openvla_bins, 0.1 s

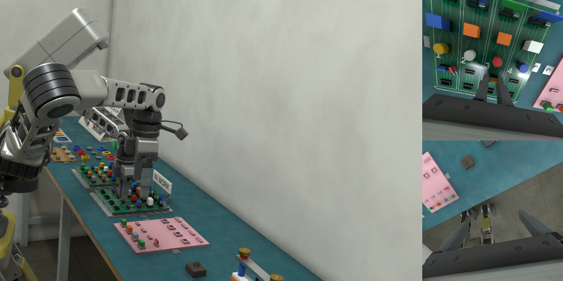R -167 103 1232, -12 96 24, 26 26 -93, 110. L -307 193 1807, -12 96 24, 48 27 -84, 18. Base. Camera 695, 12 -96 -24

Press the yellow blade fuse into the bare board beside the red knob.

128 128 128 128 128 128 255 127 130 128 128 128 128 0 128 128 128
